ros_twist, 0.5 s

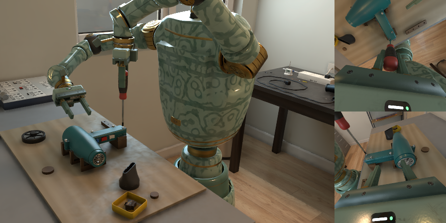R 473 -155 119, -2 91 -42, 100 2 1, 56. L 362 -36 248, 1 0 -100, -68 -73 -1, 29. Base. Camera 913 911 586, -57 -73 -37, -80 60 4

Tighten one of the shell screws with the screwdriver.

right_twist: {linear: {x: 0.000, y: 0.000, z: 0.000}, angular: {x: 0.00, y: 0.00, z: 0.00}}
right_gripper: {position: 0.056}
left_twist: {linear: {x: 0.000, y: -0.002, z: 0.000}, angular: {x: -0.02, y: -0.01, z: 2.10}}
left_gripper: {position: 0.001}
cmd_vel: {linear: {x: 0.000, y: 0.000}, angular: {z: 0.000}}
